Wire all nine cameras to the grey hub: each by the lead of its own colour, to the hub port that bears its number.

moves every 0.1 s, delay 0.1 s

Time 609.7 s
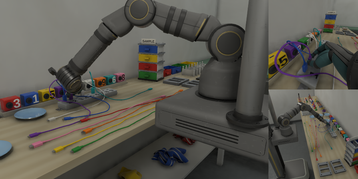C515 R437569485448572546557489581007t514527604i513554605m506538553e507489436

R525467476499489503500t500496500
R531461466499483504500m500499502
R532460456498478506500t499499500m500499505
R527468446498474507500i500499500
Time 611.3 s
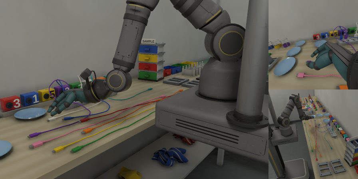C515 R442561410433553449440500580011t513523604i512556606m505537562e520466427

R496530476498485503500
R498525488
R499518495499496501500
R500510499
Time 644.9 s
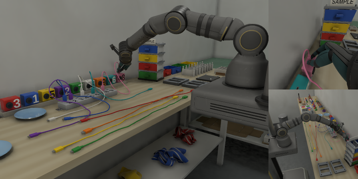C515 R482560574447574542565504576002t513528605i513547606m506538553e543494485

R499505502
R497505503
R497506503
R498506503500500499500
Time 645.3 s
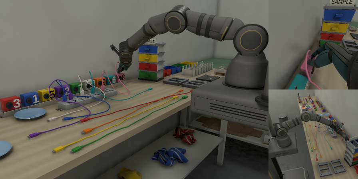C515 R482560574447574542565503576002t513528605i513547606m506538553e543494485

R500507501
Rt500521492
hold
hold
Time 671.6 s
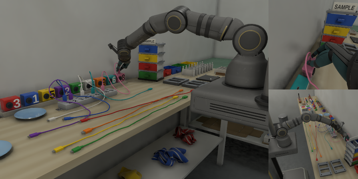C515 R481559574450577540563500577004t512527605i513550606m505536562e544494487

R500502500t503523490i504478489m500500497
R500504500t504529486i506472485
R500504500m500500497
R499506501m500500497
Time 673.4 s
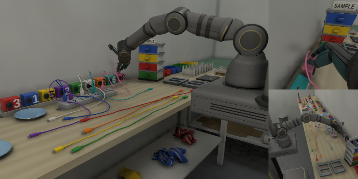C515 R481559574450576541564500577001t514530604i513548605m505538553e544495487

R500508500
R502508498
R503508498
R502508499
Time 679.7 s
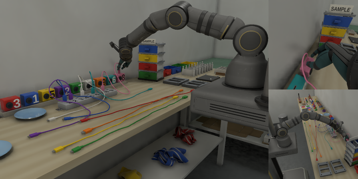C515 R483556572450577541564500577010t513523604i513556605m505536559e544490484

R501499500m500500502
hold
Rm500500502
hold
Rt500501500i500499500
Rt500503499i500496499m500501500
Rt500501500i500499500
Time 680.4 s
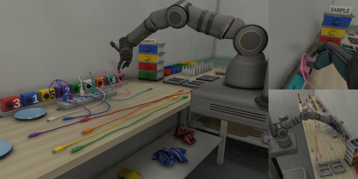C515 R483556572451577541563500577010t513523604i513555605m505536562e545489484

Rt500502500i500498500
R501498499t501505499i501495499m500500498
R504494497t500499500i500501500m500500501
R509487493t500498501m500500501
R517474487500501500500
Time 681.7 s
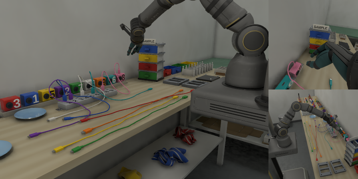C515 R497535561450577540563500577009t513524605i513554605m505537563e555465472

R501499500
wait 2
B500501500
B500507500
B500519500
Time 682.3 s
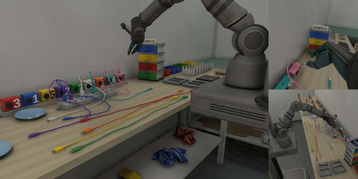C515 R497534561450577540563501578009t513524605i513554605m505537563e556465471

B500534500
B500546499
B500556499
B500562499
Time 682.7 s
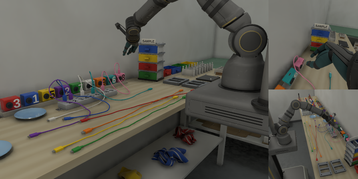C515 R490534551450577540563501577009t513524605i513554605m505537563e548465462

B500565500
B500564500
B500559499
B500552499
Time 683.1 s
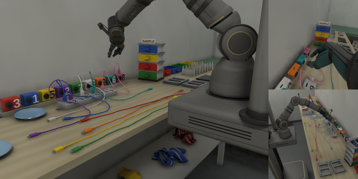C515 R473534531450577540563500577009t513524605i513554605m505537563e532465442

B499541500
R502500502500500500500 B499529500
B500514500
hold
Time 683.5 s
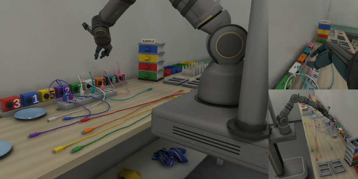C515 R462534517450577540563500577009t513524605i513554605m505537563e520465428

R501500502
hold
hold
hold
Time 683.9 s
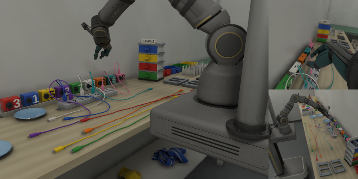C515 R462534517450577540564500577009t513524605i513554605m505537563e520465427

hold
R507501502500498497500t500499500i500501500
R516502503500496493500t500498500i500502500
R531505506501491486500
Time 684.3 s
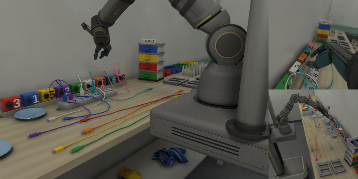C515 R462534517451577540563499578010t513524605i513555605m505537563e520464427

R545507508501487479500t500499500
R558510510501483474500
R566511511501481470500
R571512511501479468500
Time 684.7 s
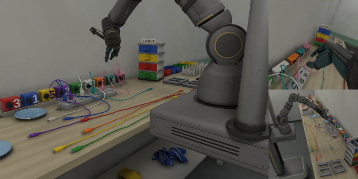C515 R476537519463586535550486585011t513523605i513556605m505537563e524461427

R573513511501478467500e515489499
R573514511501478467500e510493498
R573515511501478467500
R573515511501477467500
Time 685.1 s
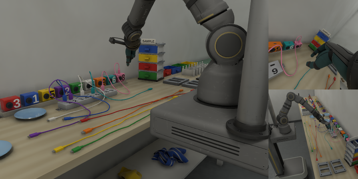C515 R499541523487594531521472594011t513523605i513556605m505537563e529457427

R574516511500477467500
R574518510500477467500
R574519510501476468500
R572519510502475468500
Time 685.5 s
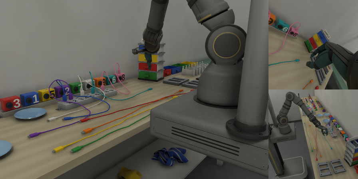C515 R522546526513594532488469594011t513523605i513556605m505537563e532456430

R571519510502475469500
R570519510502474469500
R571521509502474470500
R571522509503474470500
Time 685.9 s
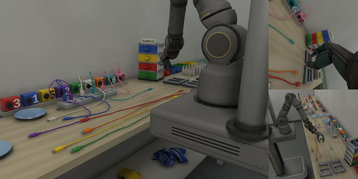C515 R545551530534585541455477586011t513523605i513556605m505537563e541455439

R569526508503475471500
R563530507503477473500
R554534505502481477500
R540536503502486483500
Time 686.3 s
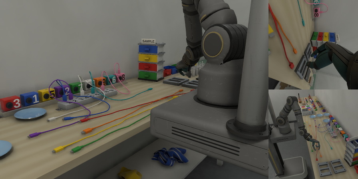C515 R567559533546571554430492571011t513523605i513556605m505537563e547459450

R526534502501491490500
R513528501501495495500
R506520501
hold
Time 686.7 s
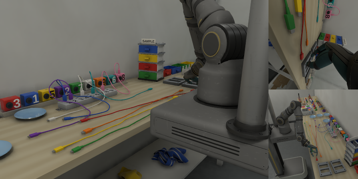C515 R575569534548565560422499563011t513523605i513556605m505537563e547469460

hold
hold
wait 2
R499503503500502500500t500499500i499501500
R498506506500505500500
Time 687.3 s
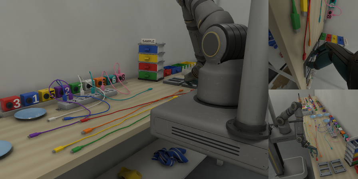C515 R576571534548564560422499563011t513523605i513556605m505537563e547471462

R496511510500508500500
R495514513500511500500
R495516512500510500500
R496516510500508500500
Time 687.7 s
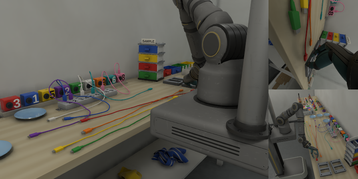C515 R575573536552564557426499568012t513522605i512557605m505537563e544474464

R498513506500505500500
R499510503
R500506501
hold
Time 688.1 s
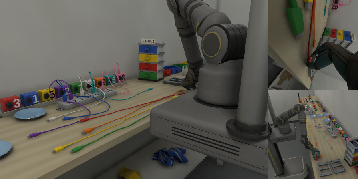C515 R574578539555564553432499573012t513522605i512557605m505537563e542478465

hold
hold
R501502501t501503500i500498500
Rt501505500i500496500
hold
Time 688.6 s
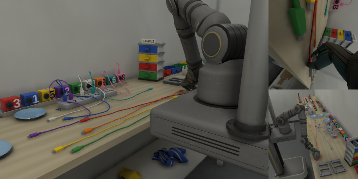C515 R574578539556564553432499573012t511523605i512556605m506537563e541479466

R501501501t502505500i501495500
R501500501t502505500i501495500
R501497500t501505500i501494500
R500487500499499499500t501505500i501493500
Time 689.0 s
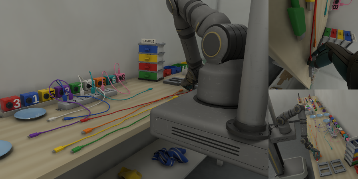C515 R574578539556564553432499573006t512527605i513554606m506537563e542479466

R497476500499497499500t501504498i501495498
R490462501500494500500t501508497i501492497m500500497
R483455503500491500500t501506498i501495498
R472457509500488500500
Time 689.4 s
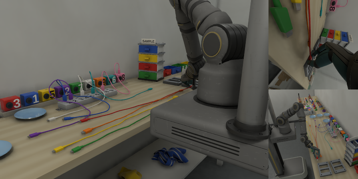C515 R573571539554564554429500571004t512528604i513552606m506537561e543474463

R463465516500486500500m500500497
R456480524500484500500
R453494529500484500500
R459512530500485500500
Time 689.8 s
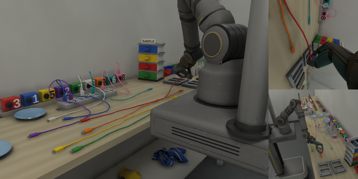C515 R561561544545564562419500559004t512528605i513552606m506537558e545466457

R466525528500487500500
R478535523500490500500m500500499
R489538517500493500500t501507498i501493498m500500498
R496535511t501508498i501492498m500500498
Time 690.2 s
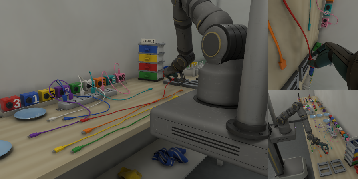C515 R551568553537564567412500548004t512528605i513552606m506537557e543473462

R500528507t501507498i501494498m500500498
R501520504t501505499i500495499
R500514502
Rm500500501
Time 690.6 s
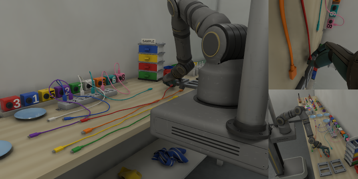C515 R551577555535564568411500546005t512528605i513553606m506537555e543482468

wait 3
Rt500503499i500497499
R500499500t500499500i500499500
Ri500501500
Rt500499500i500502500
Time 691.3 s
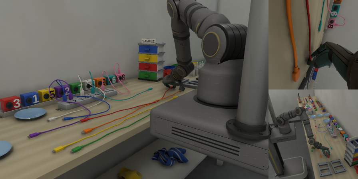C515 R551578555535564568411500546006t512526605i513553606m506537556e543483469

R501496499t500498500i500503500
R501491496t500497500
R503484491500502500500t501496500i500503500m500500502
R505479485500505500500m500499503
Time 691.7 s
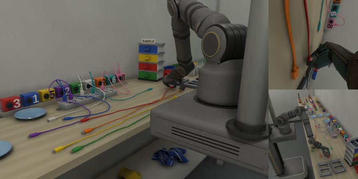C515 R551577555535564568411500546010t512524605i513556606m506537556e543482468

R509478478500508500500t500498500m500499503
R513479472500511500500i500500499m500499503
R516486467500512500500
R516493465500511500500m500500502
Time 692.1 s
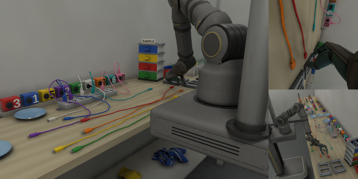C515 R554570548541564565415500553012t513522605i513557605m506536560e542475463

R515500467500509500500
R513504471m499501501
R511505478m499501501
R507505485
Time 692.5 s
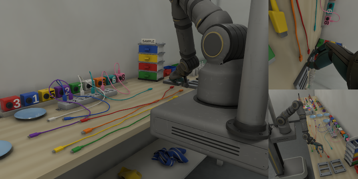C515 R559570538546564561420500561013t513522605i513557605m505536561e540470459

R504503491m500500501
hold
hold
hold
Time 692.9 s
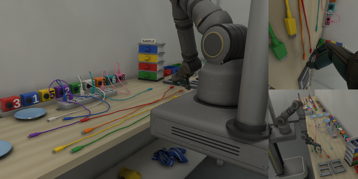C515 R560571534547564561421500561013t513522605i513557605m505536562e540470459

hold
R499502503t500503499
R499506506t500507498i500496499m500500499
R498511510t500501500i500499500m500501500
R498515513t500501500i500499500
R498516512t501504499i501496499m500500499
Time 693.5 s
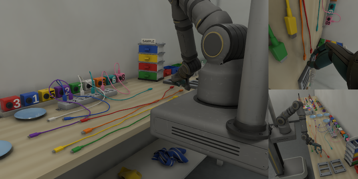C515 R560572536547564561421500561008t513526604i513555605m505536562e540472460

R499516510t501509498i501491498m500500497
R500513506t500497501i499501501m500500501
R500510504m500500502
Rm500500502
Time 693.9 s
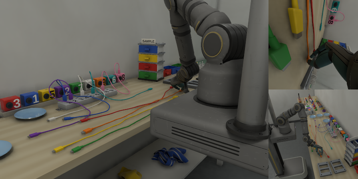C515 R560577539547564561421500561002t513530603i513551604m505537560e539477463

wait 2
Rt501498500
hold
Ri500501500
Rt501502500i500497500
Rt501505500i501495500
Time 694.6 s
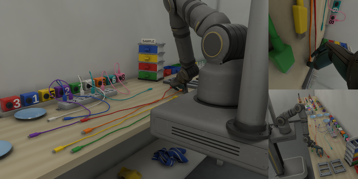C515 R560578540547564561421500561010t512523604i512555605m505537562e539478464

R501502501
Rt501505500i501493500
Rt501505500i501493500
R501500500t500505500i501492499
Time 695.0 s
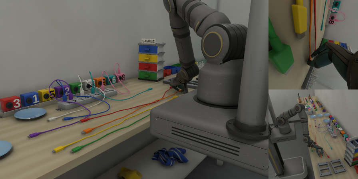C515 R560578540546564561421499561004t512528605i513552606m505537562e539478464

R501496500499501500500t500502499i501494498
R500485501t501506498i502490497m500500499
R499470502t501511496i502487495m500500497
R495452504t501509497i501492497
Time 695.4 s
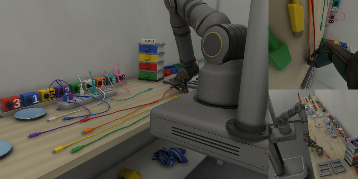C515 R560576540547564560421500561003t512528605i513549606m505537562e539477463

R493440506t501506498i501495498m500500497
R491435508m500500497
R489437509
R491447508m500500498
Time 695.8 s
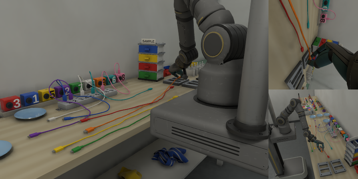C515 R558559542547565560421500561003t512528604i513550606m505537558e542465455

R493460506
R495476504
hold
hold
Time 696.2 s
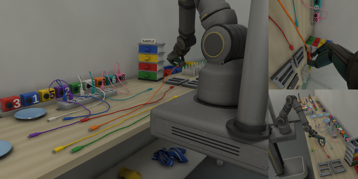C515 R555547543547564560421500562003t513528604i513550606m505537557e546458447

hold
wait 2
R495497500498501503500
R488494498496503507500
R476489497491506514500
